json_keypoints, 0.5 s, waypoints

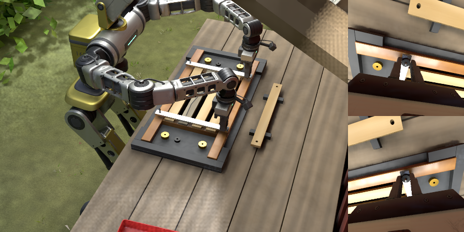R 546 -178 916, 0 0 -100, -1 -100 0, 21. L 547 162 915, 0 0 -100, 0 -100 0, 23. Base. Camera 864 -1477 2130, -27 70 -66, 93 36 -1
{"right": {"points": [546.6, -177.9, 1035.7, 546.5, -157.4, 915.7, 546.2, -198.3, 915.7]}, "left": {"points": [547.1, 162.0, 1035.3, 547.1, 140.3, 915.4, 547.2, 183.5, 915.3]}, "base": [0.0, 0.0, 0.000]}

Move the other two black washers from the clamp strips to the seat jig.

{"right": {"points": [546.2, -178.1, 1048.0, 546.0, -167.9, 928.0, 545.8, -187.9, 928.0]}, "left": {"points": [547.0, 162.6, 1047.6, 547.1, 152.5, 927.6, 547.2, 172.5, 927.6]}}
